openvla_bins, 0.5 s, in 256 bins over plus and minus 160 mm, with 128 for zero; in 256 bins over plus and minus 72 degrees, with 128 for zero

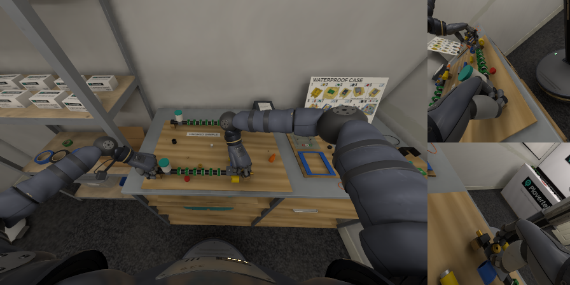R 116 114 618, 0 64 77, 44 69 -58, 24, tips 15 27 124, 24 66 125, 6 66 125, -10 40 66, -22 39 59. L -277 148 648, 2 63 78, -100 0 3, 0, tips 35 -65 102, 20 -42 64, 5 -40 64, -10 -37 59, -22 -37 55. Base. Head 2 50. Camera 632, 0 -64 -77

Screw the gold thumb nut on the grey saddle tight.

128 128 128 128 134 135 41 129 133 127 128 126 128 128 126 128 128 128 128 128 128 128 128 128 128 128 128 128 0 128 128 128 128 128 128 129 128 128 128 128 128 128 128 128 128 128 128 128 128
